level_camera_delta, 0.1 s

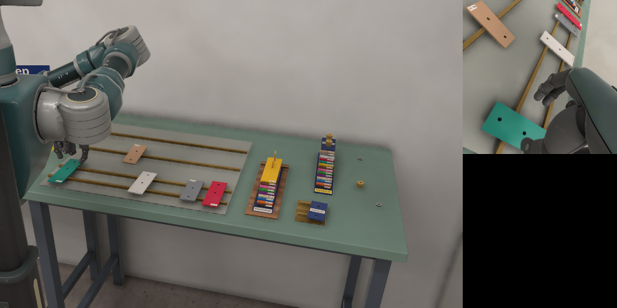R -443 714 1258, 1 100 -1, 98 -1 -21, 54, tips 15 12 124, 23 81 125, 6 82 126, -10 41 66, -22 39 59. Base. Camera 768, 2 48 88, 100 -4 0

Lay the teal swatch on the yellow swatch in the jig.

R483502500501500500499t500500500m500500500r500500500l500500500 B500500500
